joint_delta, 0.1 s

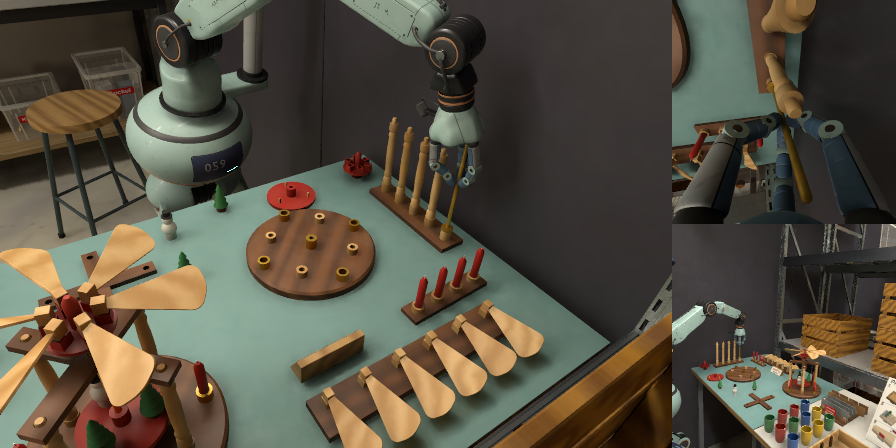R joints -15 42 58 6 61 -41, 635 201 959, 13 17 -98, 59 78 22, 6, tips 0 -10 147, 10 6 147, -10 6 147. Torso joints 236. Base. Camera 1054 -472 1432, -59 52 -62, 64 77 4

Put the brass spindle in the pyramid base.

R500500500500500500494t500503498i494496498m505497498
